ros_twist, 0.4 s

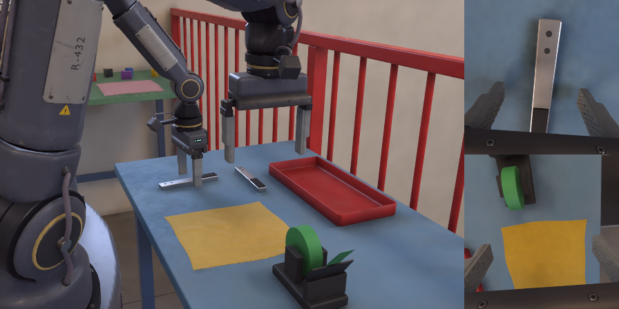R 413 -86 223, 0 0 -100, -100 0 0, 110. L 397 328 23, 0 0 -100, -13 99 0, 80. Base. Camera 117 -747 474, 32 89 -34, 94 -34 0

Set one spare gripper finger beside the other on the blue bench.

right_twist: {linear: {x: 0.000, y: -0.001, z: 0.000}, angular: {x: 0.00, y: 0.00, z: 0.00}}
right_gripper: {position: 0.110}
left_twist: {linear: {x: 0.000, y: 0.001, z: -0.010}, angular: {x: 0.00, y: 0.00, z: 0.00}}
left_gripper: {position: 0.040}
cmd_vel: {linear: {x: 0.000, y: 0.000}, angular: {z: 0.000}}
